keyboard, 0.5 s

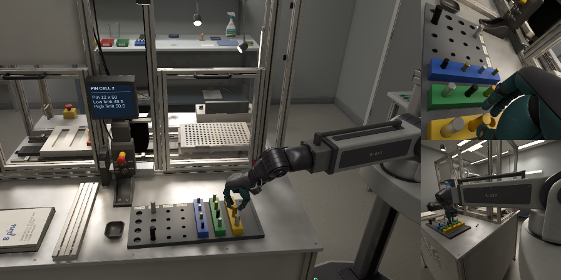R 99 733 876, 0 100 1, -84 0 54, 20, tips 15 31 122, 24 66 123, 6 65 122, -8 28 67, -17 31 58. Base. Camera 1718, 1 49 87, 100 -2 0

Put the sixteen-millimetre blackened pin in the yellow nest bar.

> a88 r23 s29 index 0 -1 0 middle 0 -2 1 ring 0 2 7 little 0 1 8
